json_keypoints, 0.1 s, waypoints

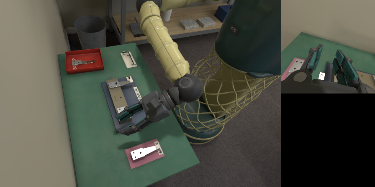R 818 306 102, 84 4 -54, 5 -100 1, 42. Camera 891 523 605, -26 -52 -81, -95 30 11
{"arm": {"points": [717.0, 301.6, 167.0, 816.1, 337.4, 101.8, 819.3, 275.6, 102.2]}}

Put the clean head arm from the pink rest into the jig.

{"arm": {"points": [706.9, 332.5, 164.2, 805.6, 367.1, 97.8, 808.3, 305.3, 98.4]}}
